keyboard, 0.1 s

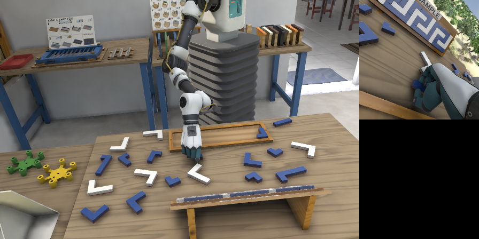R 14 711 866, 1 100 0, -3 0 -100, 9, tips 17 29 106, 18 62 107, 6 44 74, -10 40 65, -21 39 59. Base. Camera 1536, -4 52 85, 100 8 0

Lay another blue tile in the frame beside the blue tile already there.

> x9 thumb 0 1 -1 index 1 -1 -1
